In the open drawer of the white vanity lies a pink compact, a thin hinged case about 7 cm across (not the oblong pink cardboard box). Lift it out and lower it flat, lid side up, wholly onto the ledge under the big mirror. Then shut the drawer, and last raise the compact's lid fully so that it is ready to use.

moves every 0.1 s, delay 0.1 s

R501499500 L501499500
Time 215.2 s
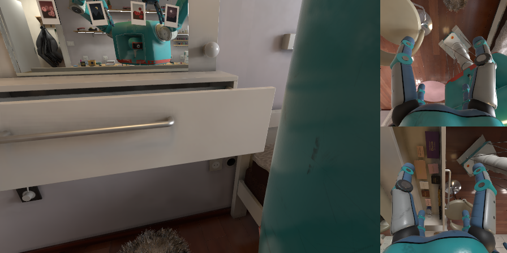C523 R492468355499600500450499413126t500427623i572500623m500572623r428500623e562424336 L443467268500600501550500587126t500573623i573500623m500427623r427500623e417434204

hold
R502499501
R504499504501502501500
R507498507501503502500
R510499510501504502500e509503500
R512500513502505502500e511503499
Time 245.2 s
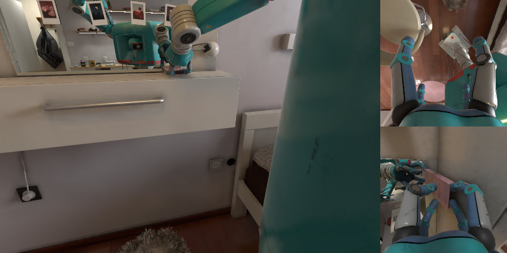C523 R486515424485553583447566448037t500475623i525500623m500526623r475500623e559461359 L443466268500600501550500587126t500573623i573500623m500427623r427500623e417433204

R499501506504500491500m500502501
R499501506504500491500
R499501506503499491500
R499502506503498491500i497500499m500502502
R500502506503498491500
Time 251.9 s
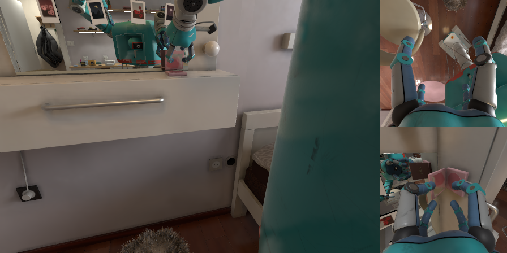C523 R487505410479560577444557440046t500470623i529500623m500529623r470500623e567454354 L443466268500600501550500587126t500573623i573500623m500427623r427500623e417433204

R497514512502500501500
R498511510
R499507508501500500500
R500505504
R500504501
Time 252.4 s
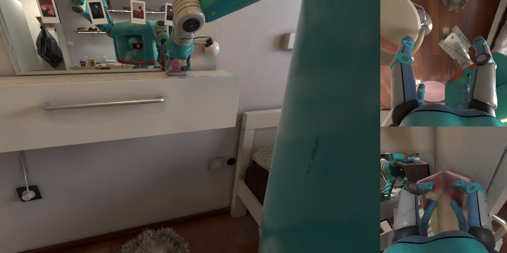C523 R486512416478557579443558442046t500470623i529500623m500529623r470500623e564457356 L443466268500600501550500587126t500573623i573500623m500427623r427500623e417433204

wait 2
R501501500
Ri501500500m500502500
Rt500499500i502500500m500503500r499500500
R501501501497500499500i503500500m500504500
R501500502494500498500t500497500i505500500m500506500r498500500
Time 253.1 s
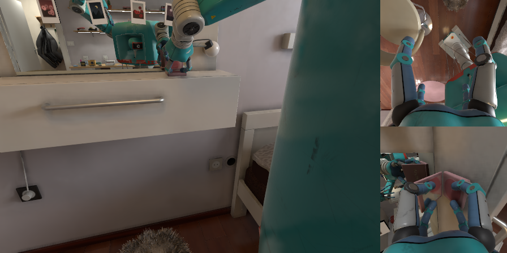C523 R485513417478557579443558442045t500470623i528500623m500528623r470500623e563458357 L443466268500600501550500587126t500573623i573500623m500427623r427500623e417433204

R500500503492501498500i507500500m500508501r497500500
R500500503492501498500t500497500i508500501m500508501
R500500503491500497500t500496500i510500501m500511501r496500500
R500499503491499497500
R499500504491500498500t500494500i511500501m500513501r496500500
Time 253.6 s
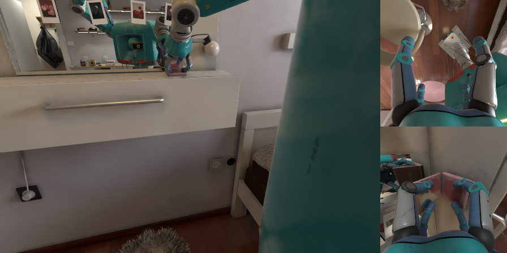C523 R485513418481569570445552434054t500466623i534500623m500533622r466500623e562457357 L443466268500600501550500587126t500573623i573500623m500427623r427500623e417433204

R499500504491500498500i510500500m500511501
R500501503491500497500t500495500i511500500m500512501r497500500
R500502503491500497500i511500500m500512501r496500500
R500502503491500497500t500499500
R499503503491500498500t500499500i509500501m500512501r497500500
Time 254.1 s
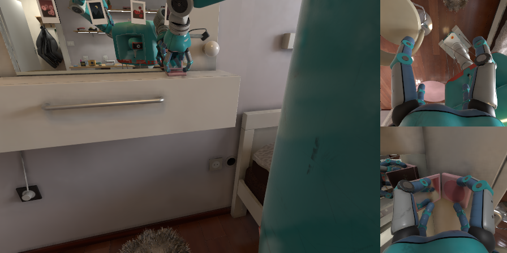C523 R485513420485580558447543427066t500460623i541500622m500540623r461500623e558457358 L443466268500600501550500587126t500573623i573500623m500427623r427500623e417433204

R499503503491500498500i508500501e489499502
R499503503492500498500
R500504502495500498500t500498501i505500501r498500500
hold
Rt500497501i502500501m500505500
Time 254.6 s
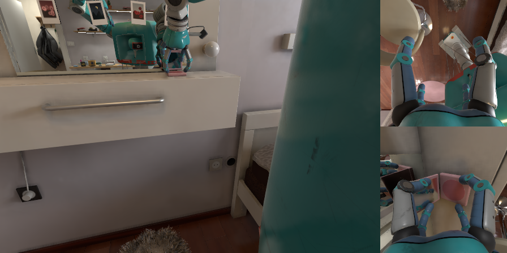C523 R484513421487587548448535422071t500460623i546500623m500545623r460500623e553457359 L443466268500600501550500587126t500573623i573500623m500427623r427500623e417433204

Ri501500500r497500500
Ri500500501m500504500
R501501500501500500500t500496500m500503500
R501497498504499501500t500494500i501500500m500504500r495500501
R502492493505499501500i501500500m500503500r495500501
R504487488504500501500t500494500i502500499m500505500r495500500
R505480483t500497500m500501500
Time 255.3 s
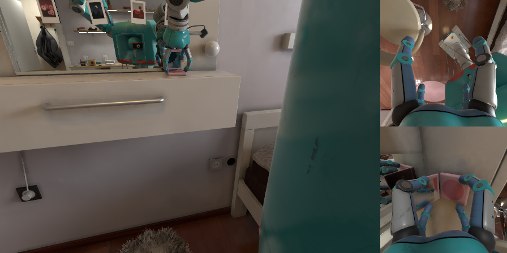C523 R485512419486585551448538423079t500455623i546500624m500548623r456500623e556457358 L443466268500600500550500587126t500573623i573500623m500427623r427500623e417433204

R506475478t500497500i503500500m500501500r497500500
R507473475t500495500i505500500m500503500r494500500
R507471474t500498500i503500500m500501500r497500500
R507470474t500492500i508500500m500507500r492500500
R506472476t500498500i503500500m500502500r497500500
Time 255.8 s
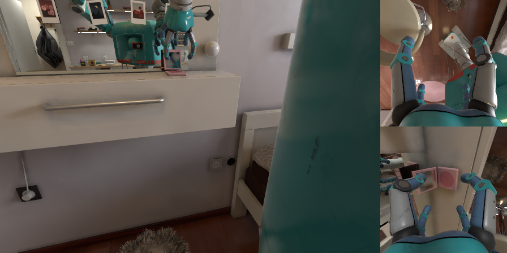C523 R487501410486584553448539424087t500450623i549500623m500550623r451500623e564452355 L443466268500600500550500587126t500573623i573500623m500427623r427500623e417433204

R505478480t500493500i508500500m500507500r492500500
R504484486
R503491493
hold
R501498499
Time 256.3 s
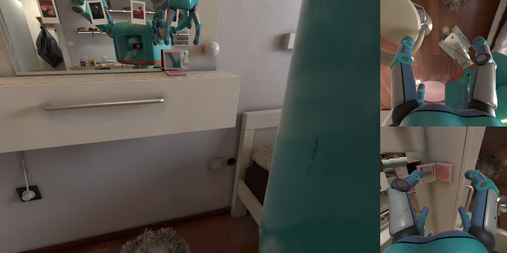C523 R490489399486584553448539424102t500442623i558500624m500558623r442500623e568449353 L443466268500600501550500587126t500573623i573500623m500427623r427500623e417433204

hold
hold
hold
hold
hold
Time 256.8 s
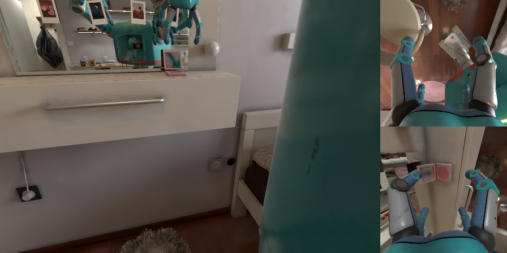C523 R490489399486584553448539424103t500442623i559500623m500558623r441500623e568449353 L443466268500600501550500587126t500573623i573500623m500427623r427500623e417433204

hold
hold
hold
hold
hold
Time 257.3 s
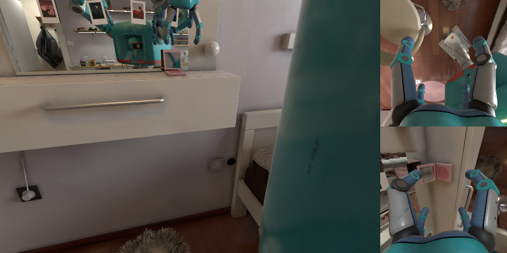C523 R490489399486584553448539424103t500442623i559500623m500558623r441500623e568449353 L443466268500600501550500587126t500573623i573500623m500427623r427500623e417433204

done
